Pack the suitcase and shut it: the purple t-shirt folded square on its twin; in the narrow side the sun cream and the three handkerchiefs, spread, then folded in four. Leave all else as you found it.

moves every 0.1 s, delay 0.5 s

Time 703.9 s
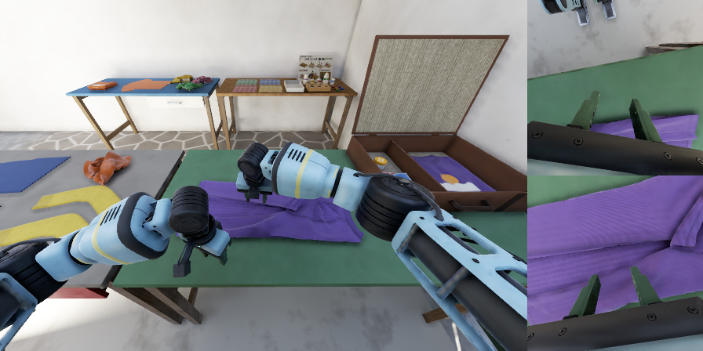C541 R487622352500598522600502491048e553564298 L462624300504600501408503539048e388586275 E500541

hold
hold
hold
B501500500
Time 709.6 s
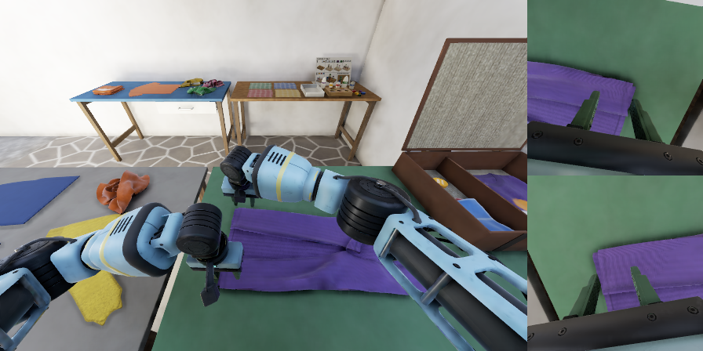C541 R478624349500598520600501493048e543564296 L470625290507600500400507507048e392586278 E500541

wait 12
R495509502501500500500 L497508503
R491519503501500499500 L493517506
R487526504501500499500 L491524508
R487527505502500499500 L491525509
R490526503502500499500 L493524507
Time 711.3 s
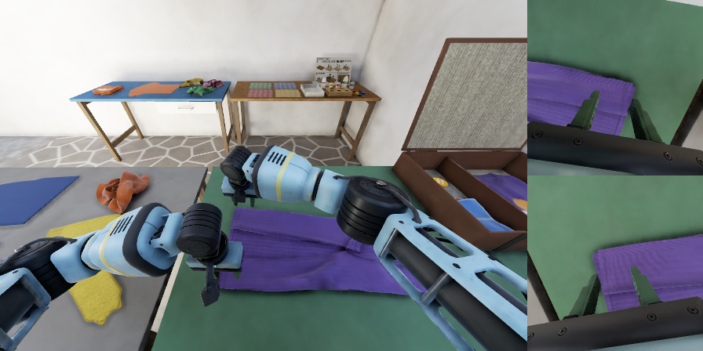C541 R478624349500598520600501493048e543564297 L470625291507600500400507507048e392586278 E500541

R493523503 L495522505
R496521502502500500500 L498519502
R499518500 L499516501
R500513500 L500512500
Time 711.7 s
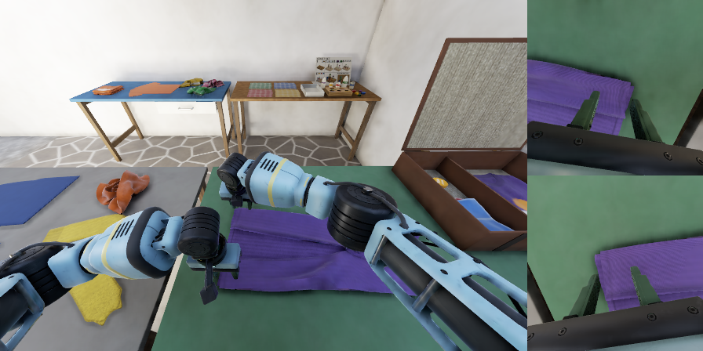C541 R475629350501598521600501493048e536567294 L468630292507600500400507507048e390588275 E500541

R500509500500500500490 L501508500500500500492
R501509500499500500490 L501505500
R501509500499500501490 L501504500500500500492
R501509500500500502494 L502503500
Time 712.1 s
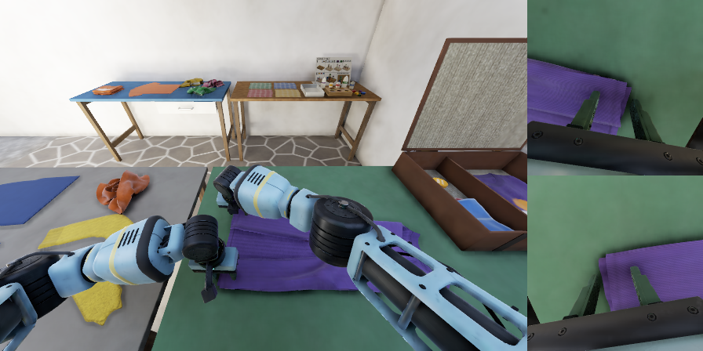C541 R471641352502597524600500493048e528572290 L465641295507600500400507507048e388591272 E500541

R503508500500500502490 L502503500499500501492
R503509500499500501492 L504503500
R504509500499500501490 L504504500500500501493
R505508500 L505504500
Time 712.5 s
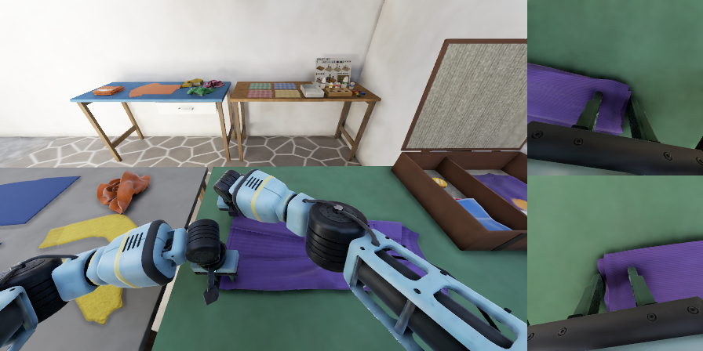C541 R471643352503597525600499493039e526573290 L465644296507600500400507507040e389592272 E500541

R506509500499500502492 L504504501500500500492
R507509500 L505504500499500500500
R507509500499500501493 L505504500499499501495
R508509500 L505504500
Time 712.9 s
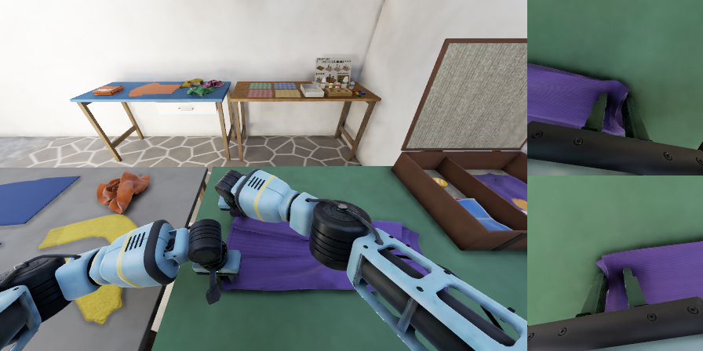C541 R472643352503597525600499493026e528573290 L466644295507600500401507507026e390593272 E500541

R507509499 L505504500500500500495
L504504500500500500495
R506509500
R505508500
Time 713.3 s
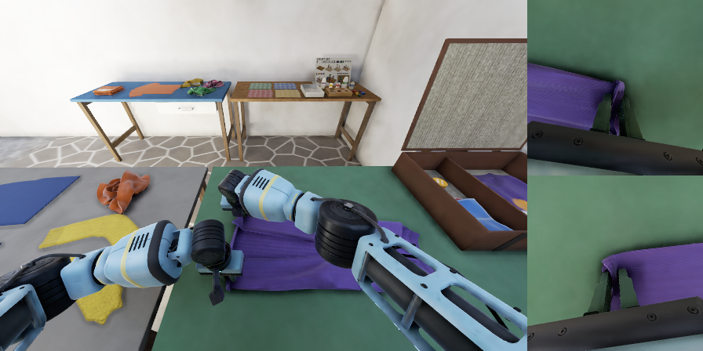C541 R474643352502597525600500494013e532574292 L469644295508600500401507507013e391593273 E500541

R505507500 L501503500
R504506500 L501502500
R504505500500501499500 L501501500
hold
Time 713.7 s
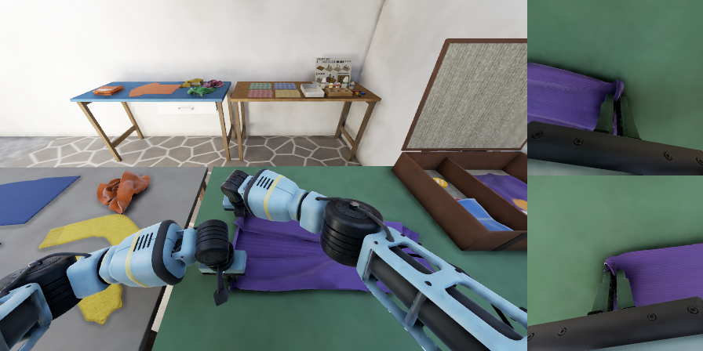C541 R476643352501597524600501494007e535574292 L470644295507600501400507506008e393594274 E500541

L501501500499501500490
L501501500
L501501500500500500500
hold
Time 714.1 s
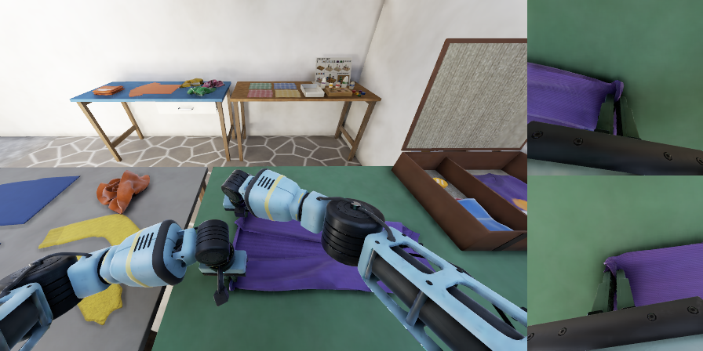C541 R476643351501597524600501494007e535574292 L471644295507600501400507506007e393594273 E500541

hold
hold
R505499500 L502495500
R506492500 L504489500
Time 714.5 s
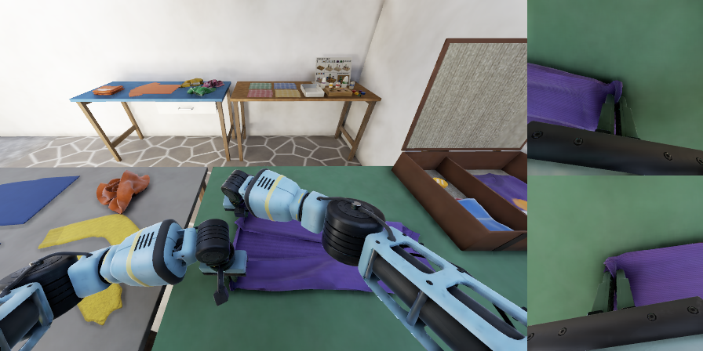C541 R476643351501597525600500494006e536574292 L471644295507600500400507507005e394594274 E500541

R507484500 L507483499e505492509
R507478499500500500490e514487507 L508478499
R509474499e519485508 L510474499500500501500
R511471499501500500500e522485508 L512471498499500502500
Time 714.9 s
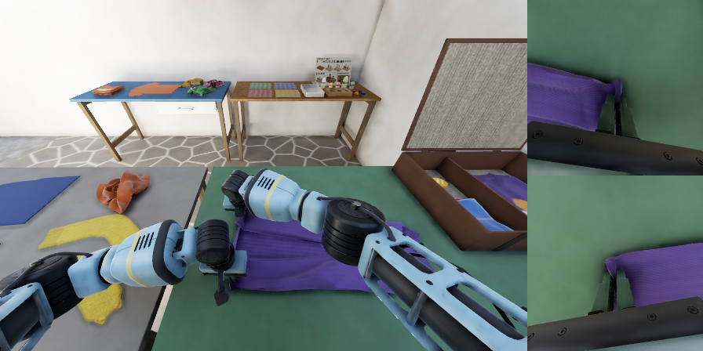C541 R476643351501597525600500494006e536574292 L471644295507600500400507507005e394594273 E500541

R515466499501500501500 L515467499e518482520
R518461499501500501500 L518462499500501502500e518466527
R520461498501499500500 L519461498500501502500e519454530
R520460498502500500500 L520460498500500502500e521454527
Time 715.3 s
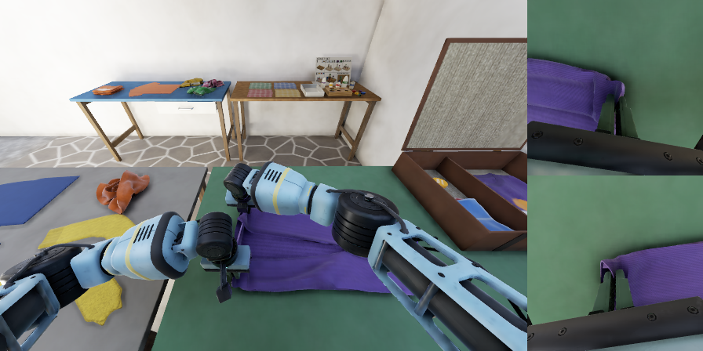C541 R479637351502597525600500493005e541571294 L473637295507600500400507507005e395591277 E500541

R520461499502500500500 L519461498499500502500e522456522
R519465499501500500500 L518465498499500502500e522463516
R516470500501500501500 L515470499500500502500e519468511
R512476500502500501500 L512476499500500502500e515470508
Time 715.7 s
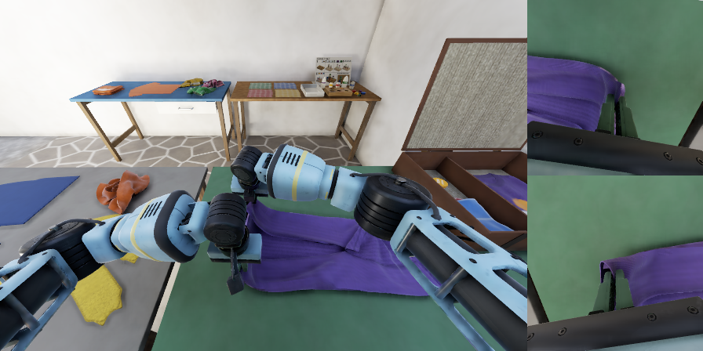C541 R486620350501596527600501494005e552563298 L481620294504600500400504507005e403582286 E500541

R507489499 L507488499e508482505
R502497500 L502496500
hold
hold
